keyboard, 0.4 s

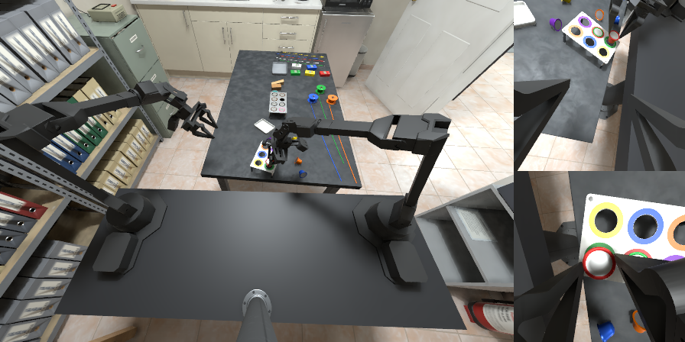R 60 602 439, -24 97 -2, -6 1 100, 36. L -173 485 493, 65 75 -15, -3 -18 -98, 66. Camera 692, 0 84 54, 100 0 0

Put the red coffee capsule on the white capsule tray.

R> d5 r31 w61 i1 e7 j2 x4
